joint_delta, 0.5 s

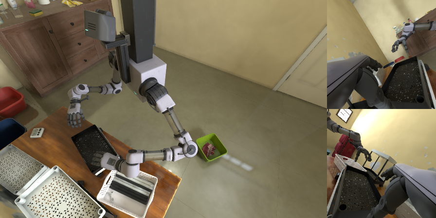R joints 0 16 126 74 -75 -39, 429 -115 526, 16 55 -82, 40 72 56, 96, tips 16 -11 123, 26 106 124, 5 106 125, -16 106 122, -39 101 104. L joints -13 53 127 100 -41 -44, 409 224 526, 23 -52 -82, -49 67 -56, 96, tips 15 11 123, 26 -105 124, 5 -106 125, -16 -106 122, -40 -102 103. Torso joints 25. Base. Camera 411 672 1426, -45 -46 -76, -78 63 8

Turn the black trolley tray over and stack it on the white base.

R427590572546571533499t500500500i500499500m500500500r500500500l500501499 L384725537788691306500t500501500 B500500500
